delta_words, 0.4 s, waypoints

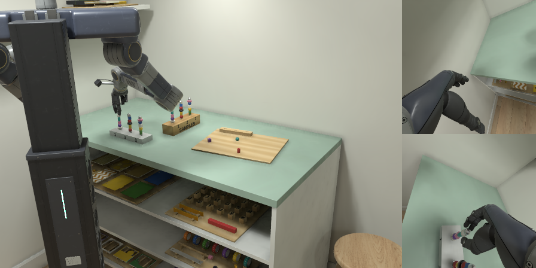R -409 561 1785, 1 100 0, -37 0 93, 21, tips 15 29 124, 24 64 125, 6 65 125, -10 40 63, -22 39 56. L -723 437 1651, 0 100 0, 17 0 -99, 96, tips 15 12 123, 21 -106 124, 4 -106 125, -13 -107 122, -28 -104 102. Base. Camera 683, -1 36 93, 100 2 0

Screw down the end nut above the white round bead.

R right 2 away 1 tipnear 1 ccw 41 close 1t500499500i500500500m500500500r500500502l501500503 L right 0 B500500500
